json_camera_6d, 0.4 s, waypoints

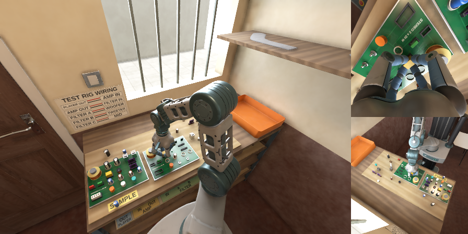R -63 193 780, 0 75 66, -46 -58 67, 12, tips 0 -17 156, 19 0 156, 0 14 156, -20 0 156. Base. Camera 714, 0 -76 -65
{"arm": {"position": [-0.063, 0.193, 0.780], "rotation": [-0.885, 0.303, -0.352, -0.465, -0.582, 0.667], "gripper": 0.012, "thumb": [0.000, -0.017, 0.156], "index": [0.019, 0.000, 0.156], "middle": [0.000, 0.014, 0.156], "ring": [-0.020, 0.000, 0.156]}, "base": [0.000, 0.000, 0.000]}

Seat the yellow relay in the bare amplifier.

{"arm": {"position": [-0.063, 0.202, 0.788], "rotation": [-0.881, 0.309, -0.359, -0.473, -0.579, 0.664], "gripper": 0.000, "thumb": [0.000, -0.001, 0.147], "index": [-0.005, 0.001, 0.142], "middle": [0.000, -0.009, 0.142], "ring": [0.004, 0.000, 0.143]}, "base": [0.000, 0.000, 0.000]}
